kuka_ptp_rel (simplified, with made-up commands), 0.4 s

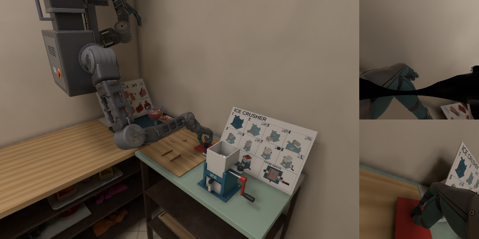R joints -4 30 -7 97 -1 -53 45, 523 -401 908, 12 -6 -99, 90 -41 14, 10, tips 15 29 124, 15 64 125, 6 44 68, -10 41 59. L joints 104 -20 53 87 -64 -115 -54, 532 393 1544, 0 0 -100, -100 0 0, 96, tips 15 12 123, 21 -106 124, 4 -106 125, -13 -107 122. Torso joints 616. Base. Camera -262 -1113 1551, 57 70 -42, 77 -63 0

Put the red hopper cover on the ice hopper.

R: PTP_REL {A1 -0.10, A2 1.54, A3 1.26, A4 4.62, A5 2.33, A6 -4.35, A7 -1.15}
R: GRIP(0.0)
R: SET_middle({middle_x 0.1, middle_y 0.0, middle_z -2.3})
R: SET_ring({ring_x 0.0, ring_y 0.5, ring_z -1.0})
